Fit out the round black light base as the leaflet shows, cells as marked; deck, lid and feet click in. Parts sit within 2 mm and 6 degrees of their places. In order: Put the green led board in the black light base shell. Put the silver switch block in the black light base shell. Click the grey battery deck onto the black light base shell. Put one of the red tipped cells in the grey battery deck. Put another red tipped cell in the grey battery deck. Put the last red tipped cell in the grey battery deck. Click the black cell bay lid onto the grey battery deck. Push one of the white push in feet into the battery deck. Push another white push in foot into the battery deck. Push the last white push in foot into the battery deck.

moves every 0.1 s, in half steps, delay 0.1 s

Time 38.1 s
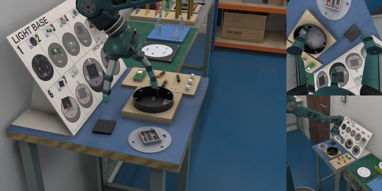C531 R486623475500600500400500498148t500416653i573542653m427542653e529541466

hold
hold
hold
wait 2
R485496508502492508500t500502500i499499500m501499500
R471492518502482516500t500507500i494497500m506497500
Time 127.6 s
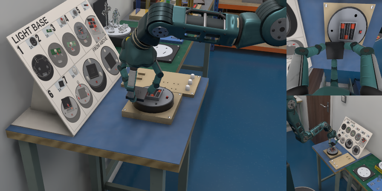C531 R497627476495600508571509430057t500465652i534520652m469518652e576572457

R551504537507504502500
R536506526504504501500
R523508517504502501500
R510506508
hold
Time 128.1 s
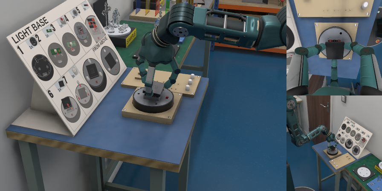C531 R507628483493599513568514428057t500465652i534520652m469518652e588575457

hold
R500500500
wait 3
R500502500
R499504502
R499508502498500500500
R499510502
R499510502
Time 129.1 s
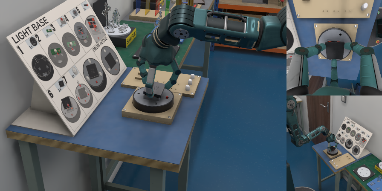C531 R507629484493599513568514428057t500465652i534520652m469518652e589575457

R499508502
R499504504
R501502506498500500500
R501502506494500501500
R501502506488500503500
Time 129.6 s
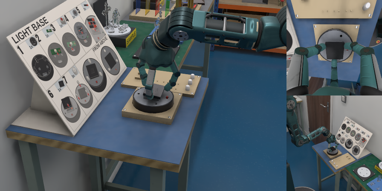C531 R507631485493599512568513428057t500465652i534520652m469518652e589575457

R501502504486500503500
R499502502486500503500
R496502501
R494502501496500501500
R494502501497500495500
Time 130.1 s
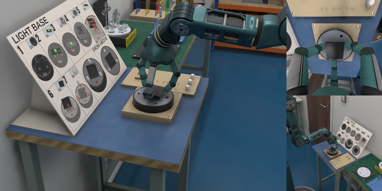C531 R507632485490600502568508427057t500465652i534520652m469518652e589575458

R496504501498500490500
R496504501497500486500
R498504500497500486500
R498502500498500490500
R502502500
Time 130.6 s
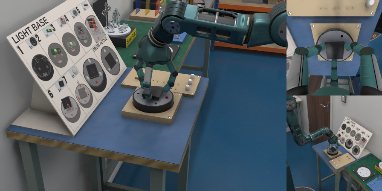C531 R506633486498600499568500427057t500465652i534520652m469518652e583574459

hold
hold
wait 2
Rt500502500i497498500m502500500
Rt500501500i499499500m501500500
Rt500499500i501500500m499500500
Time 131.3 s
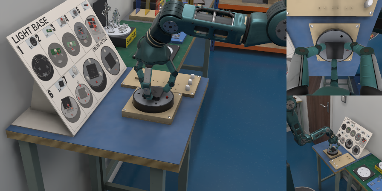C531 R506633486500600499568499427057t500465653i534520653m469518652e583574459

Rt500499500i501501500m499501500
Rt500498500i502501500m498501500
Rt500498500i502501500m497502500
Rt500497500i503501500
Rt500497500i501501500m497502500
Ri499500500
hold
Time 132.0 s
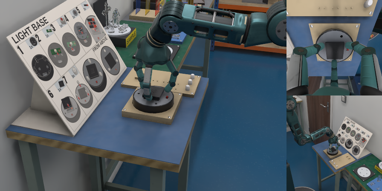C531 R506633486500600499568499427065t500460653i537521653m465520652e583574460

Rt500499500
R500498500
R500494500
R500490500
R502486500
R502488500
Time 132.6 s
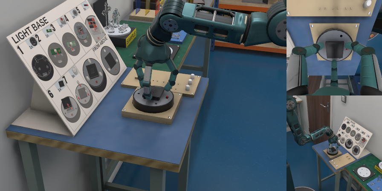C531 R506632486500600499568499427066t500459653i536521653m464521652e583574459

R502492500502500500500
R502494500
hold
R500500500
hold
Rt500503500i497498500m502499500
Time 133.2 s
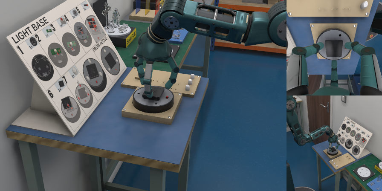C531 R507630485500600500568500427066t500459653i536521653m464521652e583574459

Rt500509500i493496500m507496500
Rt500513500i489494500m510494500
Rt500513500i489494500m510494500
Rt500506500i490494500m510494500
Rt500506500i495497500m504498500
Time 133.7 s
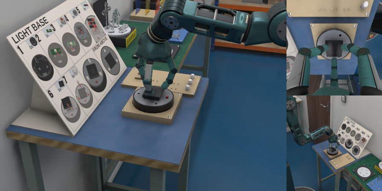C531 R507630485500600500568500427041t500473653i525515653m474515652e583574459

Rt500503500i496498500m504498500
Rt500507498i493496497m506497498
Rt500501500i499499500m502499500
R500506500
R500514500
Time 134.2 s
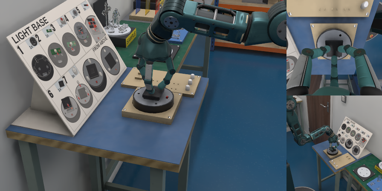C531 R507630485500600500568500427027t500478652i518511652m481511652e583574459

R500520500t500499500
R501526498
R501532498
R500534500t500498501
R500534500
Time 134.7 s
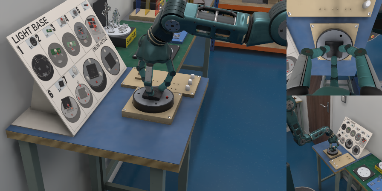C531 R506631485499600500568501427029t500478652i520511651m480511651e583574459

Rt500503499i495497499m505497499
Rt500511496i486492494m514492494
Rt500518492i478487488m522487488
R503524497t500517492i480488488m520488488
R512510491t500490505i512507506m488507506
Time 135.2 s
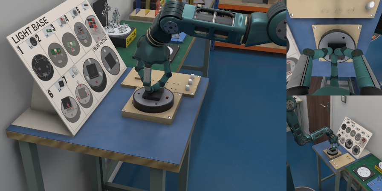C531 R505633487498600501568502427000t500489646i506504645m494504645e582574459

R514492490t500482509
R511482493t500480509
R504488499t500484506i508505504m491505504
Rt500495501i503501501m497502501
Rt500504498m499500500
